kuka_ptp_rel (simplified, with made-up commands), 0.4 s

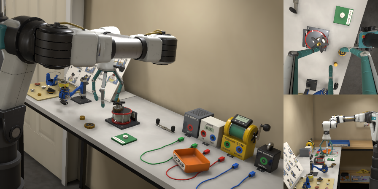R joints 88 27 -95 107 84 -85 -66, 545 -23 110, 0 0 -100, -83 55 0, 82, tips 0 -50 200, 40 23 199, -40 23 199. Torso joints 376. Base. Camera -752 -937 715, 82 46 -33, 52 -85 9

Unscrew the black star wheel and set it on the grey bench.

PTP_REL {A1 -0.22, A2 5.41, A3 -0.14, A4 5.19, A5 -0.78, A6 0.11, A7 -3.56}
GRIP(78.0)
SET_thumb({thumb_x 0.0, thumb_y 4.0, thumb_z 0.2})
